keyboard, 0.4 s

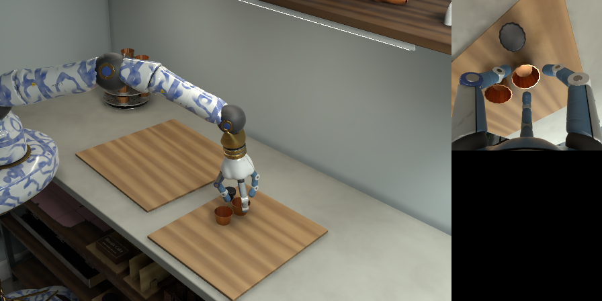R 74 865 1221, 15 99 3, 94 -13 -32, 61, tips 0 -38 146, 33 19 147, -33 19 146. Base. Camera 917, 2 50 86, 100 -4 0

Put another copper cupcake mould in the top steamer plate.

> f11 w1 x1
